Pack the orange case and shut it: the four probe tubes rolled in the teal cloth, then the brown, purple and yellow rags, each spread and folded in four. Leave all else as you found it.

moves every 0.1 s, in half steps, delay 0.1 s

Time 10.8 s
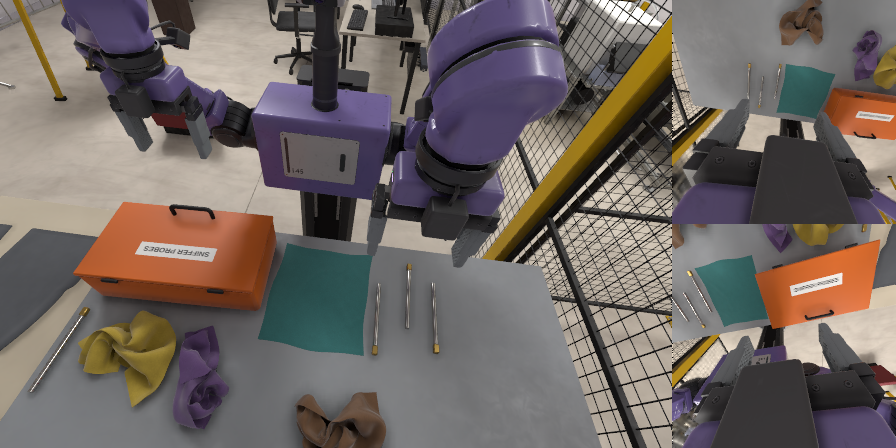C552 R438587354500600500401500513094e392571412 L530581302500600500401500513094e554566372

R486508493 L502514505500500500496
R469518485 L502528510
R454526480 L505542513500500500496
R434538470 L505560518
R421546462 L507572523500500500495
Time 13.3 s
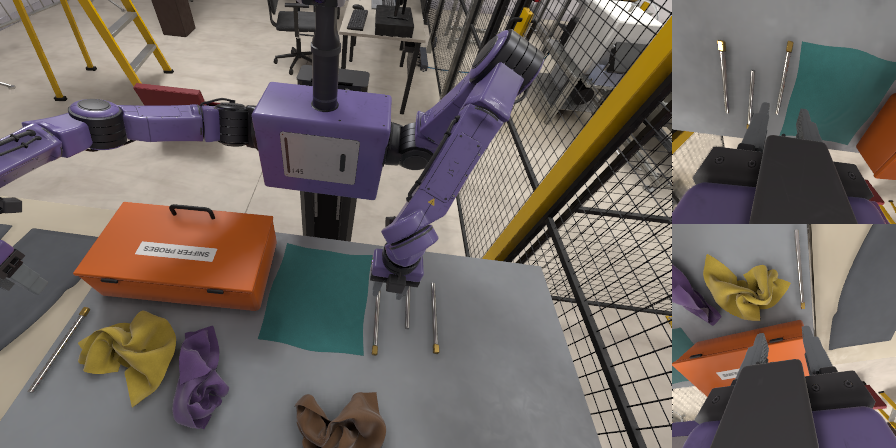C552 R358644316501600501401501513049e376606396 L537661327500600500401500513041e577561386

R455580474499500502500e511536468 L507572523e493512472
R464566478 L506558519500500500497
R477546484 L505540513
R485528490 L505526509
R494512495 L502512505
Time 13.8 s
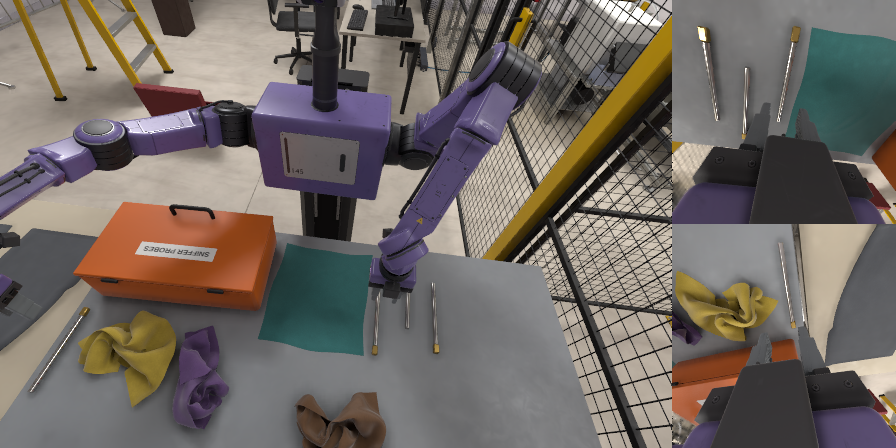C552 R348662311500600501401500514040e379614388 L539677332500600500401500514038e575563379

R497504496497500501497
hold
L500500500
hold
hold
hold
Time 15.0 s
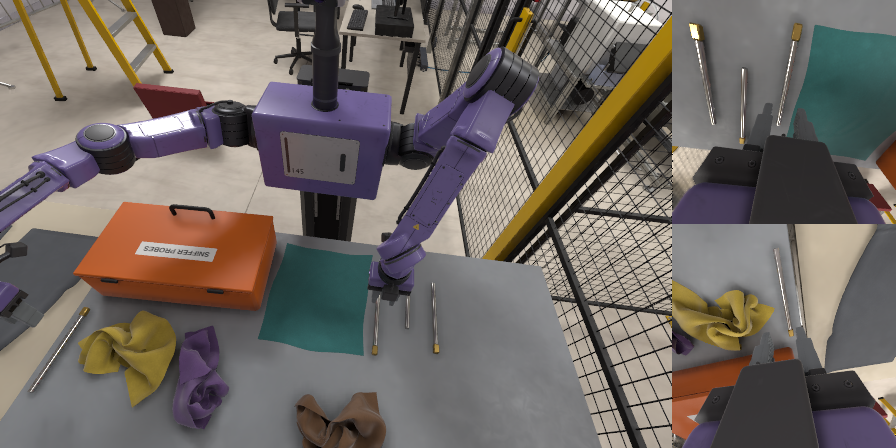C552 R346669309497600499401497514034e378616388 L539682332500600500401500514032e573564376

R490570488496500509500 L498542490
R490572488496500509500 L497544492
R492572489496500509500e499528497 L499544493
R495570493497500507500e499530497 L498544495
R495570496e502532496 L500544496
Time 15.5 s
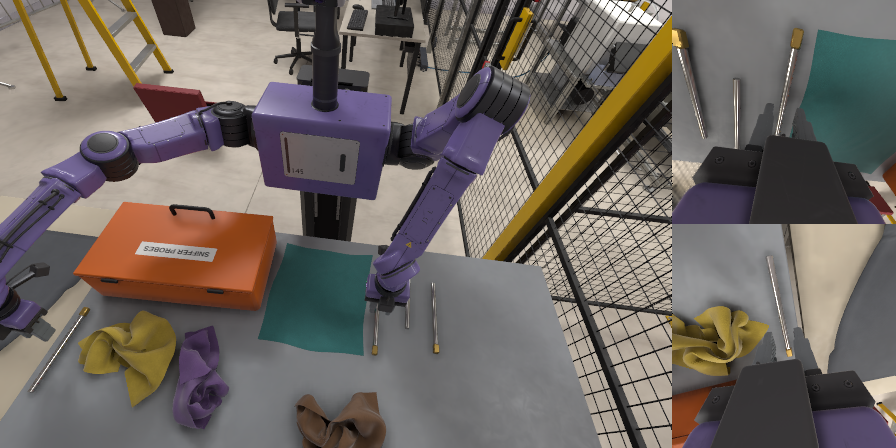C552 R344685307490599496401490514028e378622387 L538692330500600501401500514029e569569369

R497570496 L499544497
R498562499499500502500 L499538497
R500550500 L500532500
R499534502 L500522500
R502522501 L501514503
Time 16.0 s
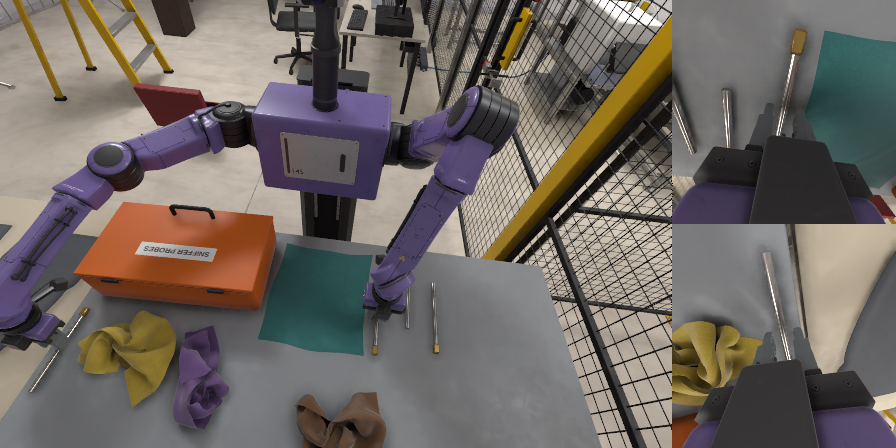C552 R344698306489599496402490514028e379627386 L538700329500600501401500514029e566573364

hold
R500504500 L500502500499500502500
R500500500 L500500500
hold
hold
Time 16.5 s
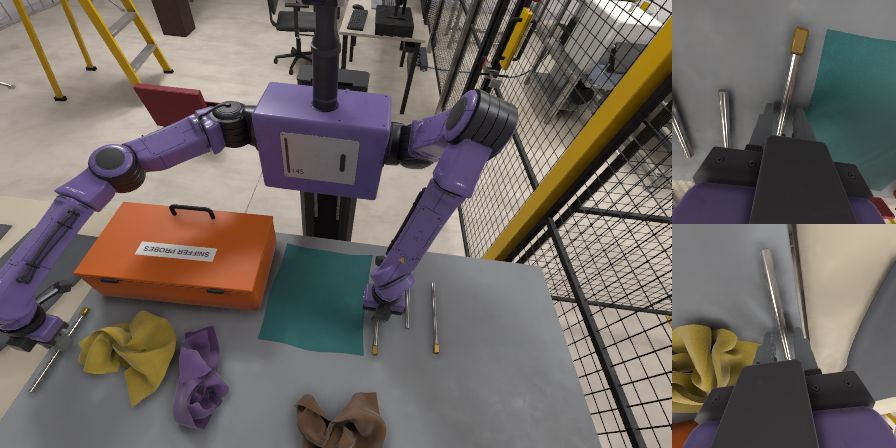C552 R344700307489599496402489514028e380628385 L538701329500600500401500514029e565574363

L500500500
L500504500
L500506500
L500508500
L500508500
L500508500
L502506501
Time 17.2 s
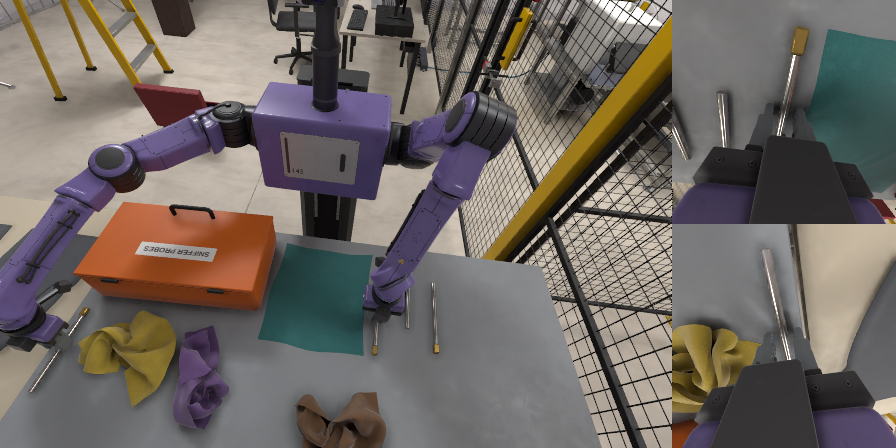C552 R344700307489599496402489514028e380628386 L538702329499600500401499514029e565574362

L502506501
L500506500
L500508500
L500500500
hold
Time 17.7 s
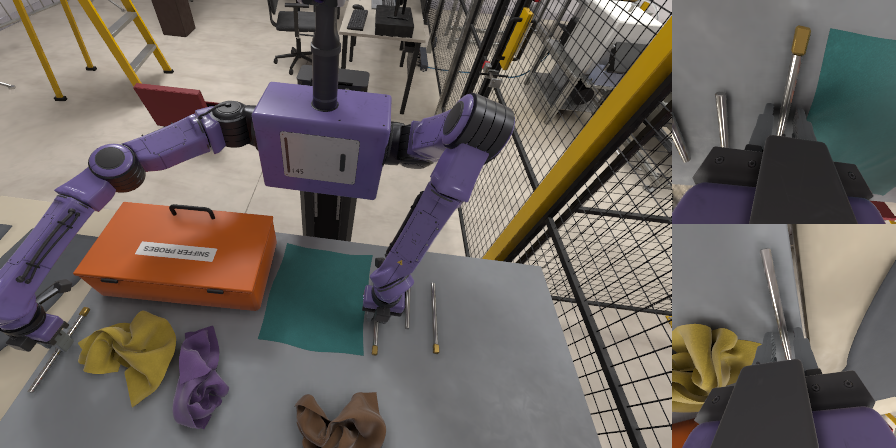C552 R344700307489599496402490514028e380628386 L538703329500600500401500514030e564575362

hold
hold
hold
hold
R501504498500500500495 L500498500
R501510498500500500493
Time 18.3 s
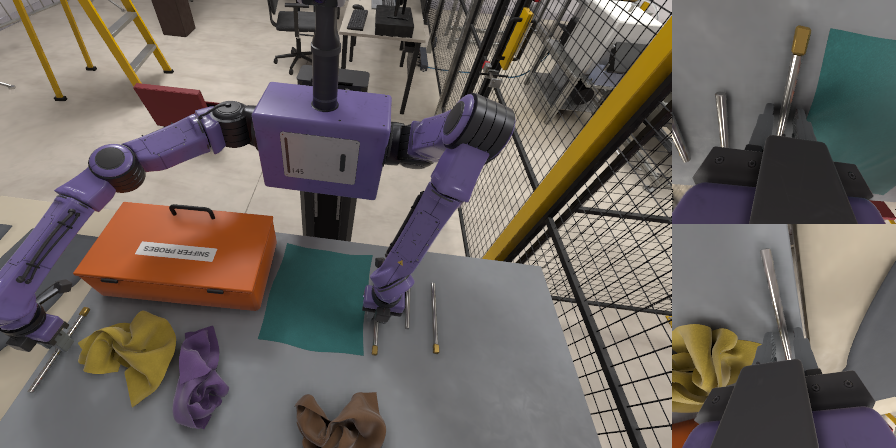C552 R344700307489599496402489514028e380628386 L538703329500600500401500514029e564575362

R501512498
R498510499500500500492 L500498500499500497484
hold
R500504500
hold
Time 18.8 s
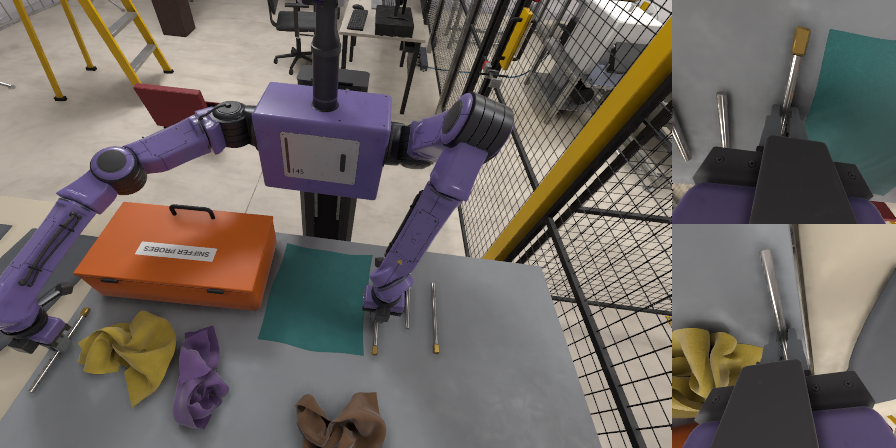C552 R344702306489599496402489514013e380629385 L538703329501600500401501514013e563574362

R502502501500500500487 L500500500500500500486
hold
hold
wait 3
R500492500 L500494500
R500482500 L500484500
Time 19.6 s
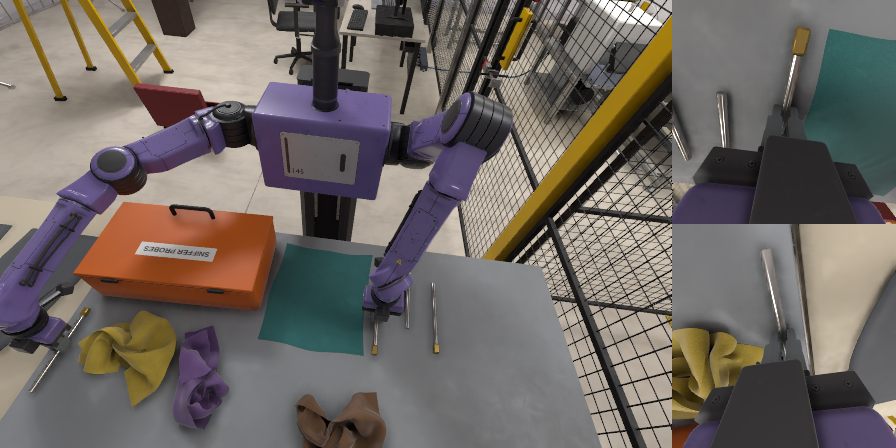C552 R344702306489599496402489514010e380629385 L538703329501600500401501514010e563574362

R501460503499500497500 L500466500501500503500
R503438504500500496500 L499450502
R505410504503500495500 L493434501501508503500
R506392505503500493500 L486430497500520500500
R505382504504500491500 L478446496500528500500
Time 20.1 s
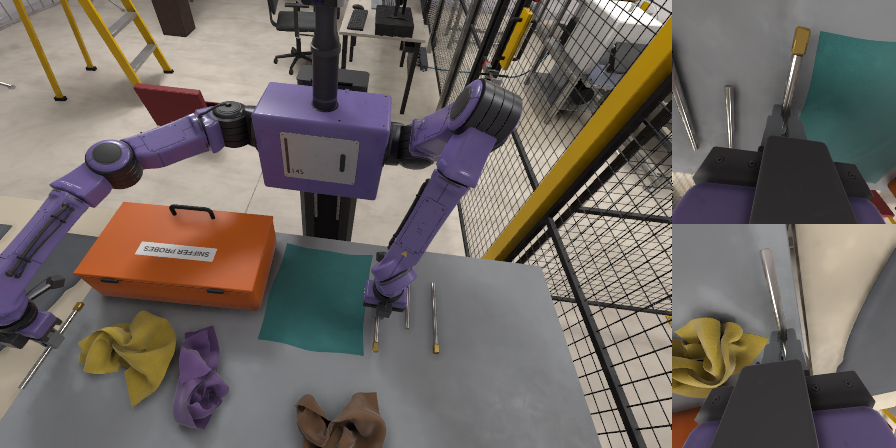C552 R344692307491599496401492514010e379624386 L538694329499600500401500515010e567570367

R505380504504500491500 L474470494500534500500
R507380503504498491500e514464489 L471486495500534500500
R513382506503496493500e511468492 L472494493500536500500
R532394516503488493500e497466512 L471494495500536500500
R550408529503478495500 L471494495500536500500
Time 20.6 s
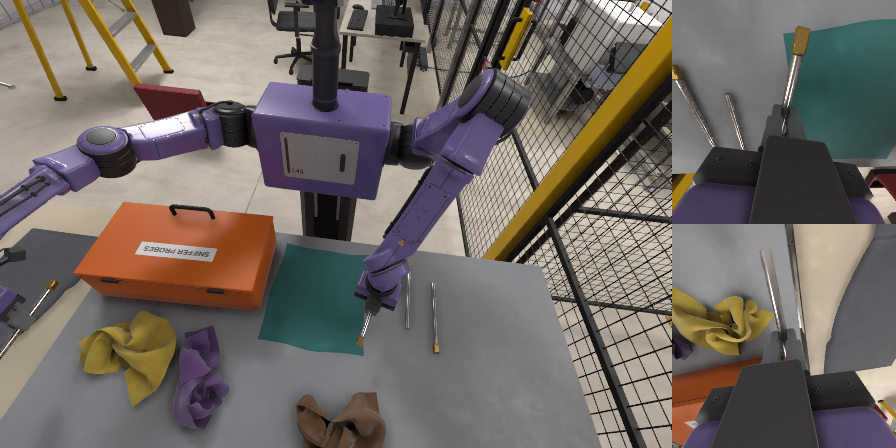C552 R346663308498600498401498512010e380614386 L531687328500600500409500542010e570570368

R569434540504468497500 L471492495500534500500
R579458547503460499500 L471492495499534502500
R586474548503458499500 L471494495499536502500e507514486
R586478546501456498500 L470494494499536502500e505514485
R588478547502456496500 L471494495500536500500e503514486
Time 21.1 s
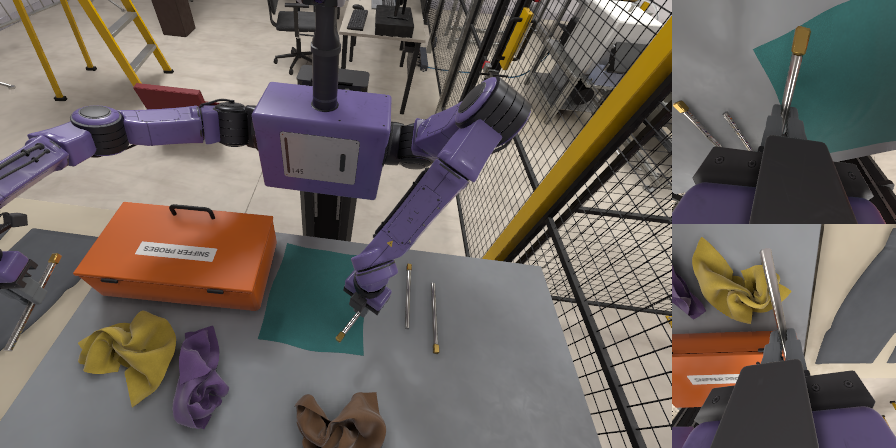C552 R360651316499600499401499489010e373610398 L525685327499600500423499563010e570571366

R588478547502456496500 L471494495500536500500e498514486
R588478547503456499500 L471492495500536500500e498514486
R588478547503456499500 L471494495500536500500e498514486
R589478545503456499500 L471494495500534500500
R587482545501458498500 L471496495500536500500
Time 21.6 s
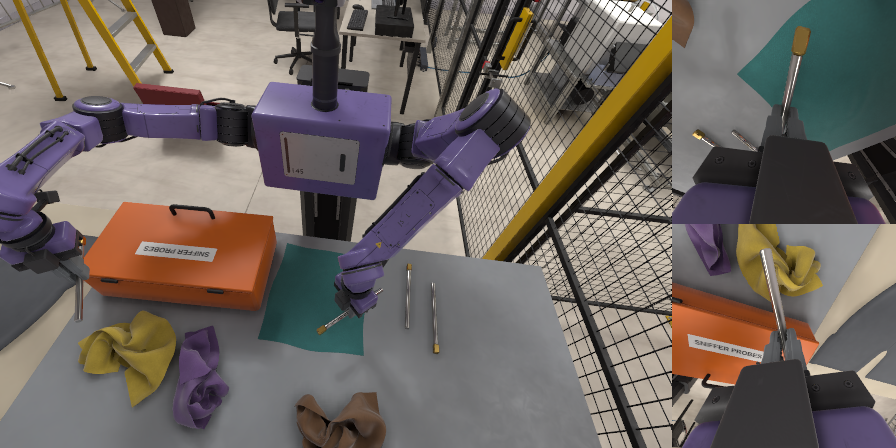C552 R382646327500600499412499453010e369610409 L518684325500600500446499584010e570575362

R586486542500458500500 L469500496499536502500
R586492542500456500500 L468504498499536502500
R587496540503456499500 L463508502499536502500
R588500538503456499500e501504494 L463512502498536499500
R589500537503456499500e503500490 L461516503498536499500
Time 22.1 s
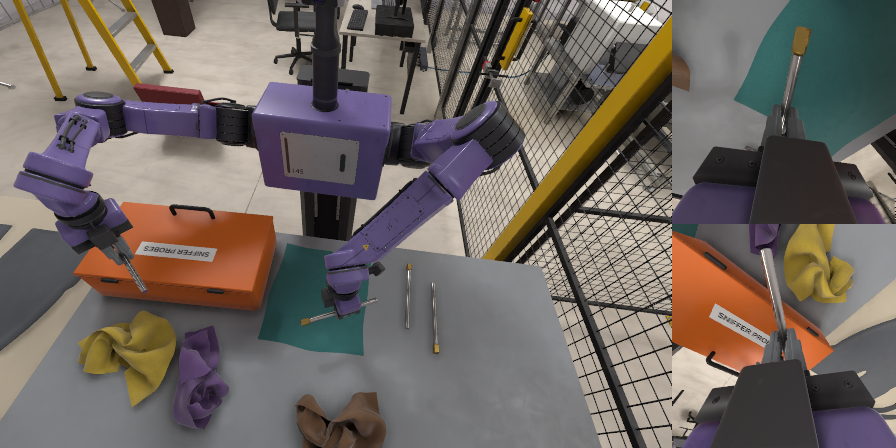C552 R399643336499600499430499429010e369609411 L511684325499600500469499595010e568578359

R589500537501456498500 L461518503500536500500
R589500537501456498500 L461518503499536502500
R589500537500456500500 L462520504499534502500
R589500537500458500500 L462532504499534502500
R587500536501458498500 L462546504500532500500e473540473
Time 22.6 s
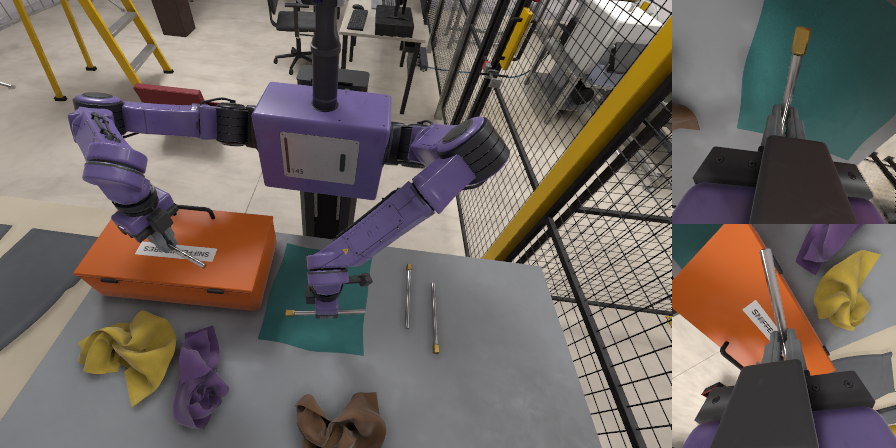C552 R419643344500600499458499409010e370608409 L503688326500600500497500600010e563583355

R574500531501464498500 L474556503500524500500
R561500525501470498500 L486558502
R542500518500478500500 L496544500
R529500514500486500500 L499530502
L502514501
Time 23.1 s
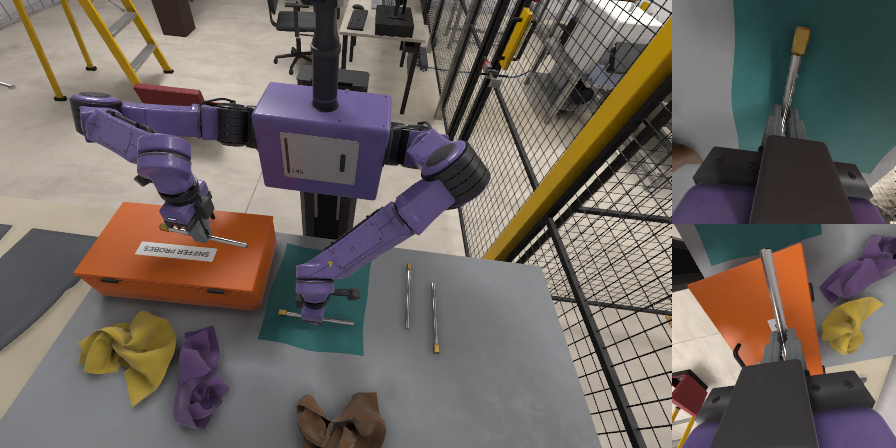C552 R435643350500600499484499401010e372605404 L497700326500600500513500599010e557591350

R505498503
hold
L500500500
hold
L500500500500502500510
hold
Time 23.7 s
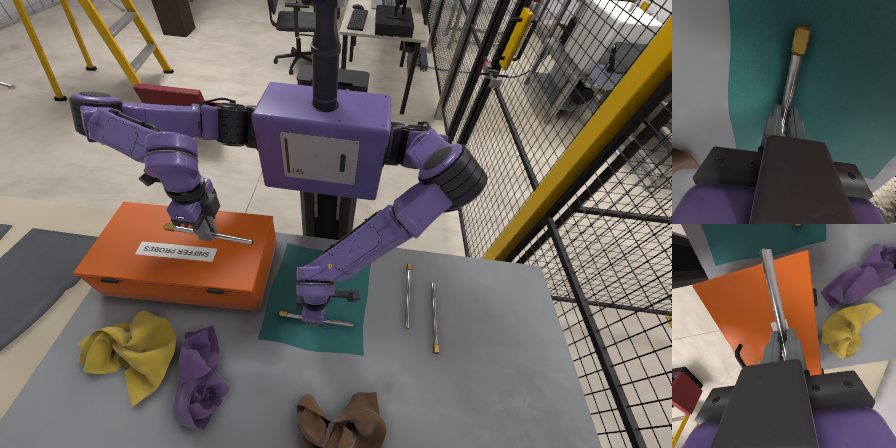C552 R436643351500600499486499401010e373605403 L497702326500600500513500599010e556592350

L499502502500502500507
hold
L500502500500500500503
L500500500
L500498500
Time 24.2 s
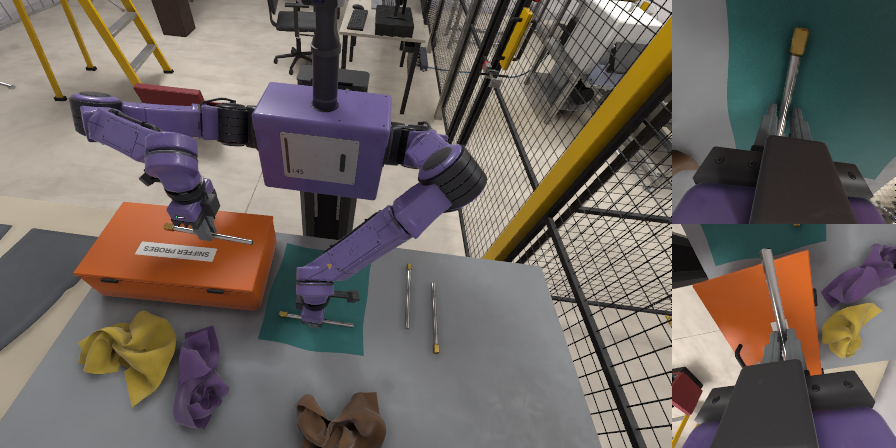C552 R436643351500600499486499401010e373605403 L497702326500600500514500599022e556592349

L502490501
L502480501500500500503
L500460500
L502442501500498500503
L513426504500492500500e531460524
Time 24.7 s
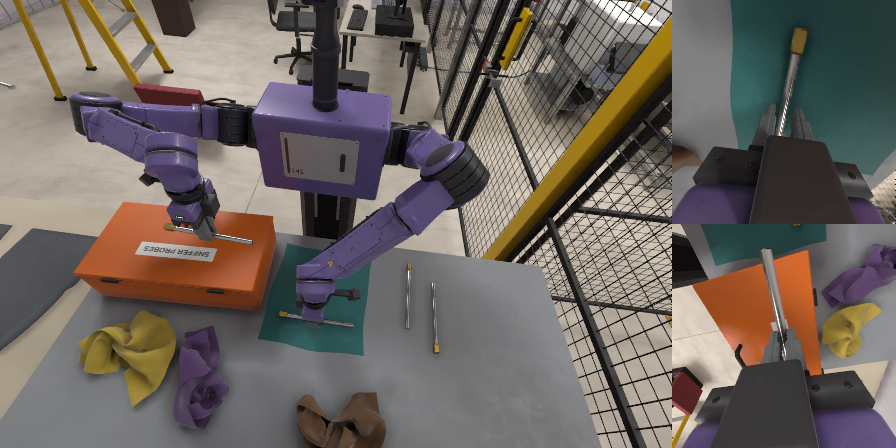C552 R436643351500600499486499401010e373605403 L497699326500600500514500599025e557590350

L526424510500482500500e541454531
L543444516501470498500e542458532
L555472520501464498500
L561490521503458499500
L562496519500458500500
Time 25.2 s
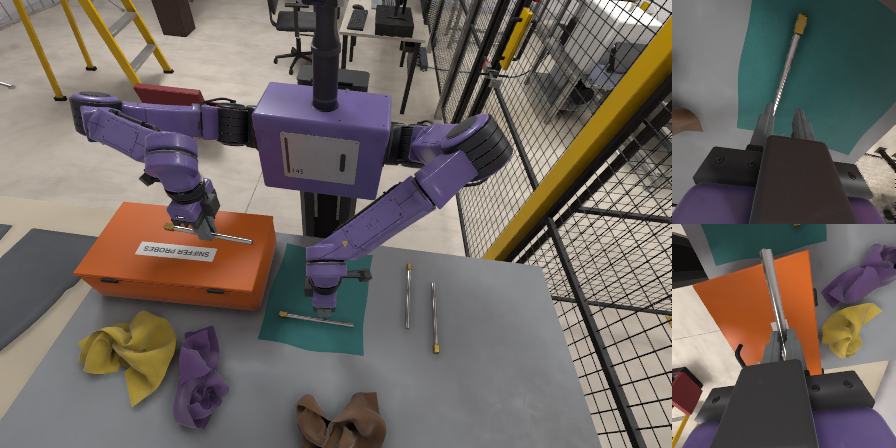C552 R436643351500600499486499401010e373605403 L505685329500600500495500600028e567579358

L561498521500458500500
L561498521500458500500
L563496522501458498500
L561496521501458498500
L561496521501458498500
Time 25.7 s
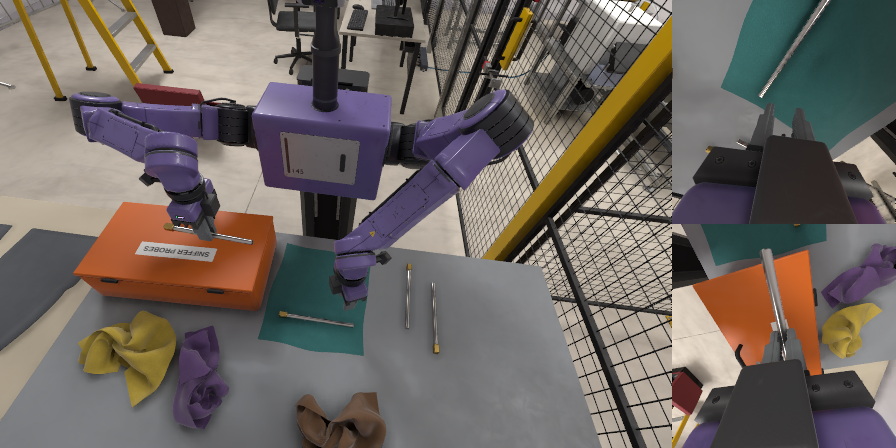C552 R436643351500600499486499401010e373605403 L519684334500600500462500593028e574573366

L561498521500458500500e533480534
L561498521500458500500
L561498521500458500500
L563496522503458499500
L561496521503458499500
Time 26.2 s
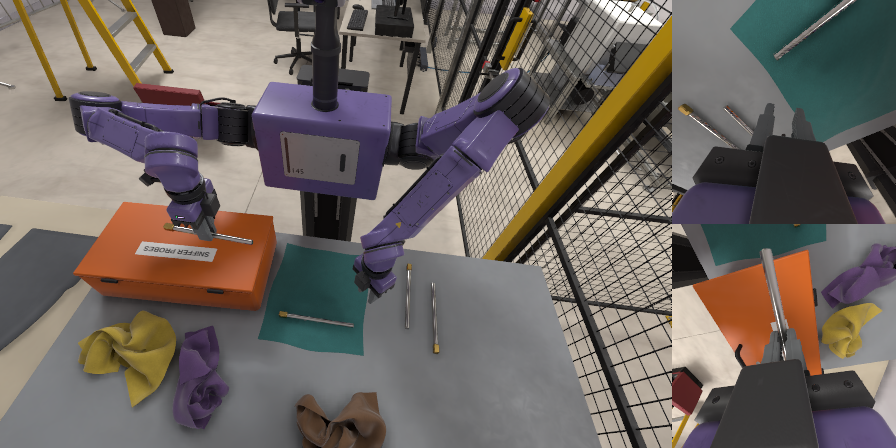C552 R436643351500600499486499401010e373605403 L533684338499600499434500575028e581568374

L561496521501458498500
L561498521501458498500
L561498521500458500500
L562502519500458500500e520490536
L563512517500458500500e514492527
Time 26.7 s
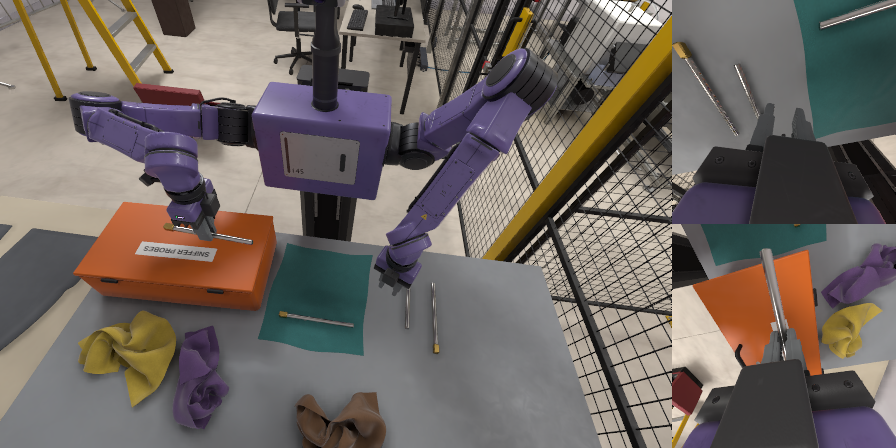C552 R436643351500600500486500401010e373605403 L547683343499600500413499549028e586564384

L564528515501458498500e504496511
L562548514501460498500e489502486
L554566513501464498500e478510463
L538572509501476498500e469518445
L520570505e464524438
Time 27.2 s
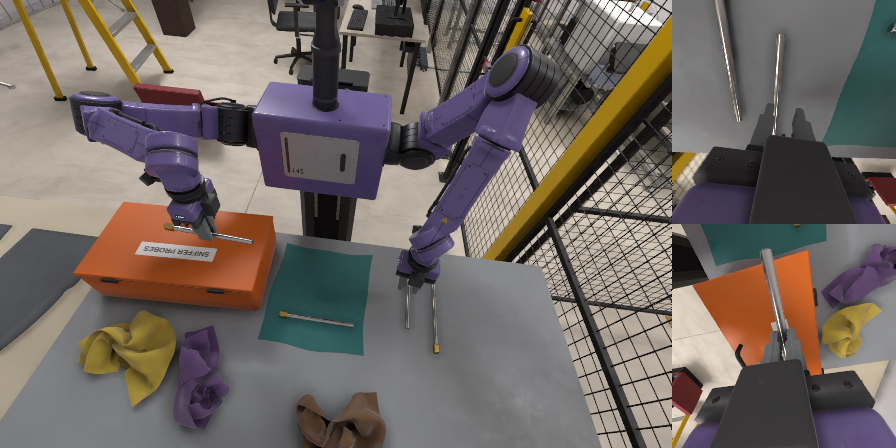C552 R436643351500600499486499401010e373605403 L561693346499600500402499520028e584566380

R500500500 L506554501498496499500e468522447
L502536501e475516464
L500518500e486508482
Le493504492
L500500500500500500500
